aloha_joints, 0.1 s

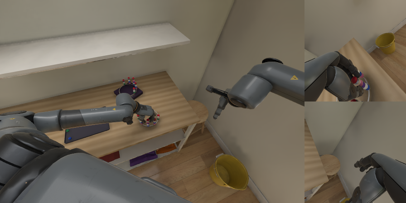R joints 69 70 -65 118 -125 81 -98, 520 -144 1074, 0 0 -100, 96 -28 0, 96, tips 17 -13 122, 29 106 123, 6 107 125, -18 107 121. L joints 8 67 -44 124 50 -40 0, 442 186 872, -1 1 -100, -63 78 1, 20, tips 17 -28 124, 25 -65 125, 6 -65 124, -13 -40 66. Torso joints 752. Camera 121 28 1501, 58 23 -78, 36 -93 0
[0.139, 1.166, -0.772, 2.156, 0.871, -0.697, 0.008, 0.21, 0.017, -0.028, 0.124, 0.025, -0.065, 0.125, 0.006, -0.065, 0.124, -0.013, -0.040, 0.066, 1.211, 1.229, -1.134, 2.067, -2.189, 1.418, -1.706, 1.00, 0.017, -0.013, 0.122, 0.029, 0.106, 0.123, 0.006, 0.107, 0.125, -0.018, 0.107, 0.121, 0.752]

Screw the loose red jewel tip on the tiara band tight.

[-0.057, 0.963, -0.667, 2.187, 0.353, -0.868, 0.521, 0.21, 0.017, -0.028, 0.124, 0.026, -0.065, 0.125, 0.006, -0.065, 0.124, -0.013, -0.040, 0.067, 1.210, 1.230, -1.134, 2.066, -2.189, 1.416, -1.707, 1.00, 0.017, -0.013, 0.122, 0.029, 0.106, 0.124, 0.006, 0.107, 0.125, -0.018, 0.107, 0.121, 0.752]
